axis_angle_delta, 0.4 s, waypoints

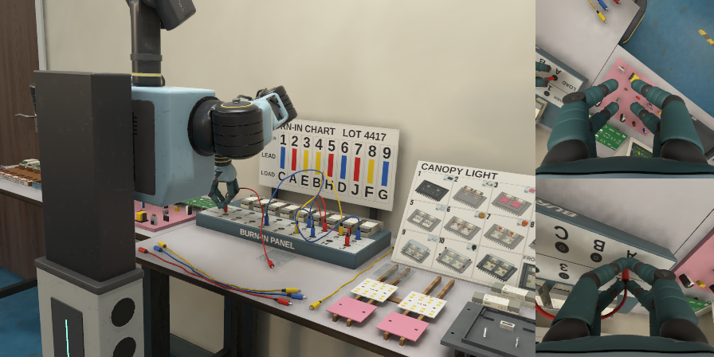R 483 146 93, 20 9 -98, -37 93 1, 0, tips 19 -2 131, 19 7 132, -19 9 132, -19 -7 131. L 363 348 235, -17 -12 -98, -57 82 0, 16, tips 19 16 131, 19 -16 131, -19 -16 131, -19 16 131. Base. Camera -661 -820 504, 80 56 -22, 58 -81 3

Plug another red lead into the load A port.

right position: 0.1 0.0 -0.8; rotation: -0.98 0.20 -0.06 0.7; gripper: 0.0; thumb: 0.0 2.6 -1.8; index: 0.0 -3.8 -2.9; middle: 0.0 -3.7 -2.7; ring: 0.0 3.5 -2.7
left position: 0.0 0.0 0.0; rotation: 0.85 0.17 -0.50 0.3; gripper: 1.6; thumb: 0.0 0.0 0.0; index: 0.0 0.0 0.0; middle: 0.0 -0.1 0.0; ring: 0.0 0.0 0.0
base: 0.0 0.0 0.0
